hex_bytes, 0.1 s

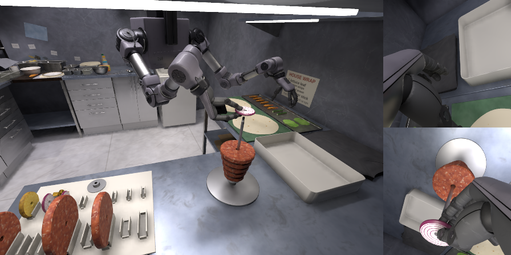R 154 244 536, 99 15 7, -15 99 -1, 3, tips 15 37 124, 21 55 126, 5 55 125, -12 43 55, -28 40 51. L 525 383 970, 0 100 0, -63 0 78, 96, tips 15 12 123, 26 -105 124, 5 -106 125, -16 -106 122, -40 -102 103. Base. Camera 590, 0 50 87, 100 -1 0

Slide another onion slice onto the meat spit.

804830803800800800FFF800800800800800800800800800800800800800800800800800800800800800000800800800800800800800800800800800800800800800800800800
